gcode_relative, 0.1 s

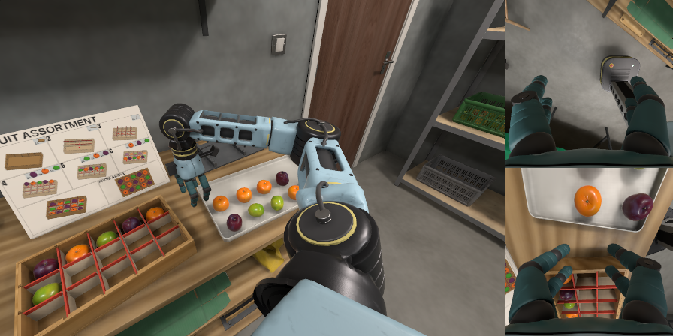R 444 -390 123, 1 0 -100, -91 41 -1, 51, tips 19 -34 131, 19 34 131, -19 34 131, -19 -34 131. L 321 384 297, 0 0 -100, 0 -100 0, 112, tips 19 66 131, 19 -66 131, -19 -66 131, -19 66 131. Base. Head -62 38. Camera 92 -77 557, 37 -70 -61, -89 -46 0

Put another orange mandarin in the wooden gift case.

T1 G91 G1 X-6.5 Y-15.7 Z-6.5
